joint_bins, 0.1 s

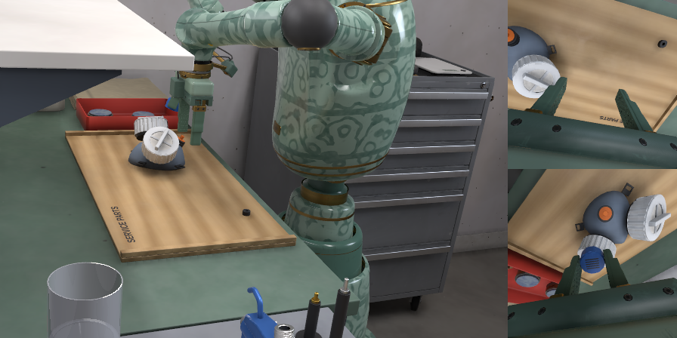R joints 116 5 -111 112 -124 83 -76, 418 27 142, 33 2 -94, 30 95 13, 34. L joints 117 54 -116 123 -114 90 -130, 414 237 138, 1 0 -100, -17 98 0, 75. Torso joints 304. Base. Camera 631 1540 570, -25 -90 -35, -97 23 11

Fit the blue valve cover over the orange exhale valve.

128 109 118 127 114 126 126 50 128 128 128 128 128 128 128 174 128 128 128 128
